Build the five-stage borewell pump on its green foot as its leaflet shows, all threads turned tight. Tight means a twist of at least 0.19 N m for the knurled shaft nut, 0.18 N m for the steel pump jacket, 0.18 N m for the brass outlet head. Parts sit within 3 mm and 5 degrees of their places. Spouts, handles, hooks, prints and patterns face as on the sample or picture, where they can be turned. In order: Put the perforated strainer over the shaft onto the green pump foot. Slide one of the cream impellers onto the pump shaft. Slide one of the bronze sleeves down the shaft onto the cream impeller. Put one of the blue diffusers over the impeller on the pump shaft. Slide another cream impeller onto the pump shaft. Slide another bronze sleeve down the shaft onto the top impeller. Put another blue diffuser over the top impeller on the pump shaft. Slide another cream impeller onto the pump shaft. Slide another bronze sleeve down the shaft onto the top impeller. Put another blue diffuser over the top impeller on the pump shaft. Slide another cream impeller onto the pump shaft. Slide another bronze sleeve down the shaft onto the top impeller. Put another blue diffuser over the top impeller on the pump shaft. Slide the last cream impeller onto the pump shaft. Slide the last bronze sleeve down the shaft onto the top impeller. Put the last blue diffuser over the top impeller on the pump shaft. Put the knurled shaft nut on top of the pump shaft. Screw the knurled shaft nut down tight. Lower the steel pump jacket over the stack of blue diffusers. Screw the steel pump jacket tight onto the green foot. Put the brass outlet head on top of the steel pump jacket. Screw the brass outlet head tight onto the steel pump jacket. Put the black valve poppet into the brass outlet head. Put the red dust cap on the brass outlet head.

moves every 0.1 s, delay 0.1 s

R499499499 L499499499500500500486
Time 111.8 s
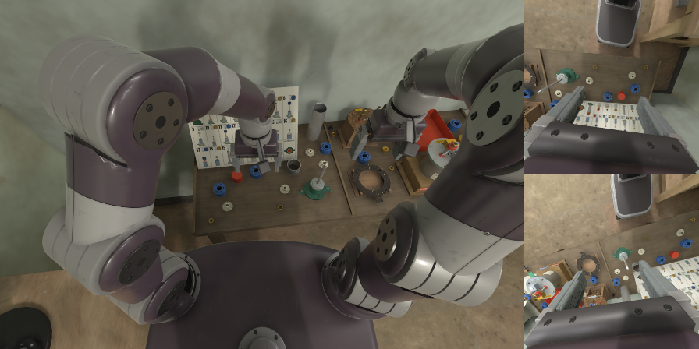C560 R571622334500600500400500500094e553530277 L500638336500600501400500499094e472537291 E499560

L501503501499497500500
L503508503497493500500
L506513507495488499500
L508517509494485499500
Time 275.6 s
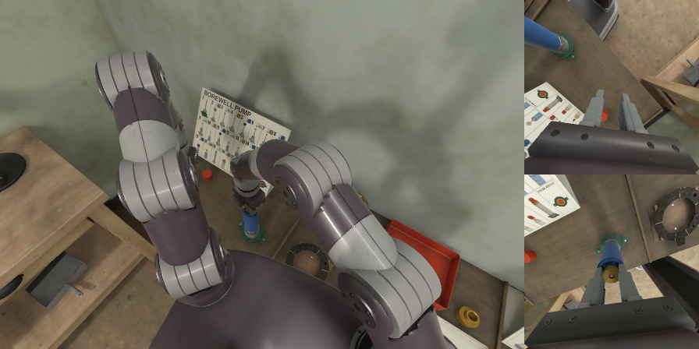C556 R493679337500600499559499419027e521571297 L441671361500599484400500499030e454558332 E524556

R500500499500552500500
R500500499500551500500
R500500499501551500500
R500500499501551500500
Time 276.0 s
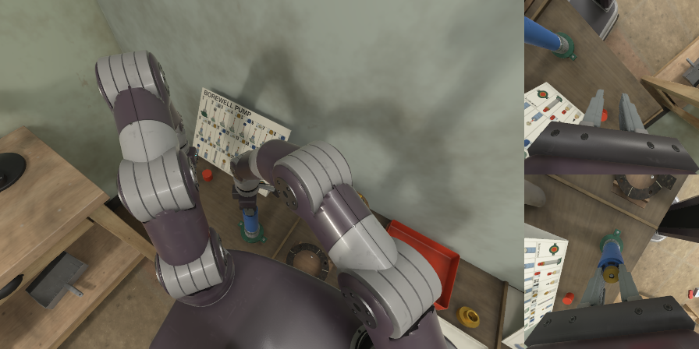C556 R493679337500600499487499401027e521571297 L441671361500599484400500499030e454558332 E524556

R500500499501551500500
R500500499501550500500
R500500499501551500500
R500500499501551500500e498498502 Le500500499
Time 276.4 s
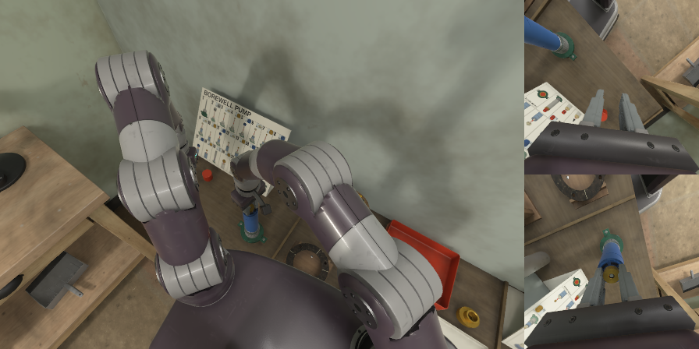C556 R493679336500600499422500438027e521571296 L441671360500599484400500499030e454558332 E524556

R500500499501551500500
R500500499501551500500
R500500499500551500500
R500500499500551500500
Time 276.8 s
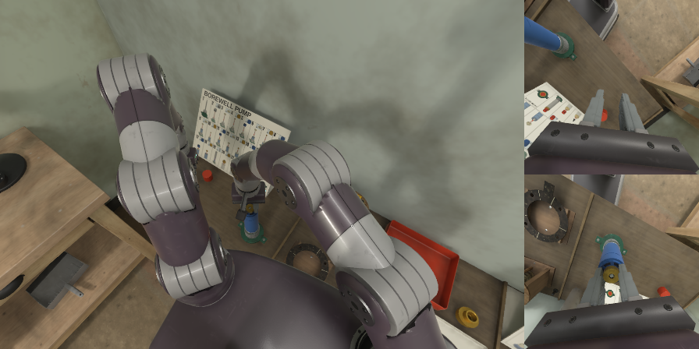C556 R493679336500600500400500509027e520571297 L441672361500599484400500499030e454559332 E524556

R500500499501551500500
R500500499500552500500
R500500499500552500500
R500500499500551500500
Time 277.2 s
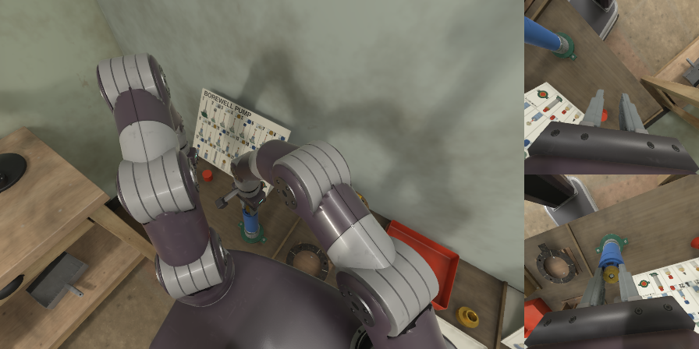C556 R493679337500600500435500576027e520572297 L441672361500599484400500499030e454559332 E524556

R500500499500550500500
R500500499500551500500
R500500499500551500500
R500500499500550500500
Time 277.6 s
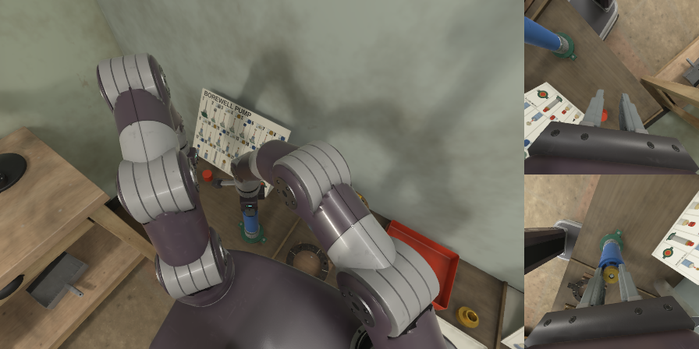C556 R493679337500600500505500600027e520572297 L441672361500599484400500499030e454559332 E524556

R500500499500543500500
R500500499500533500500
R500500499500518500500
R500499499500506500500
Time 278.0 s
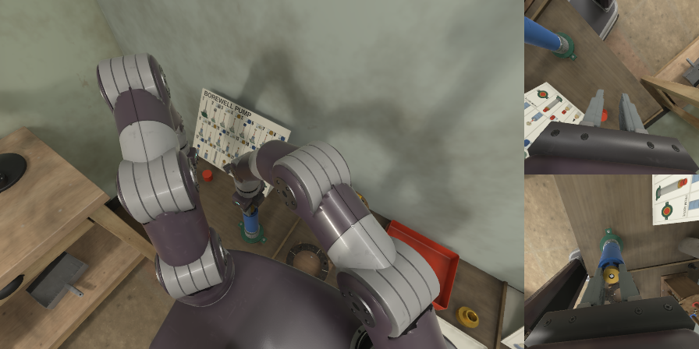C556 R493680337500600500564500577027e520572297 L441672361500599484400500499030e454559332 E524556

R500499499500501500500
hold
R500499499500500500512
hold
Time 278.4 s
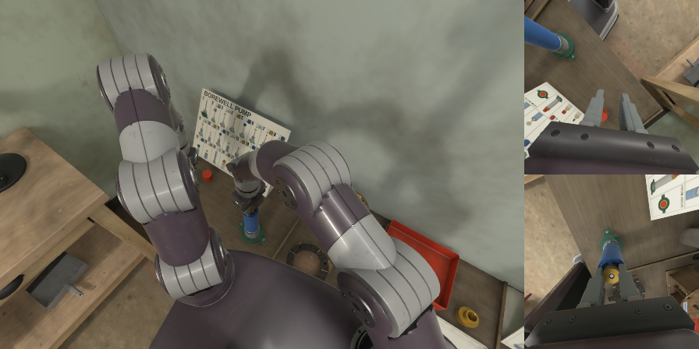C556 R493680336500600500568500573027e520572297 L441672361500599484400500499030e454559332 E524556

hold
R501500498
R501500498500497500500
R501499498500487500500
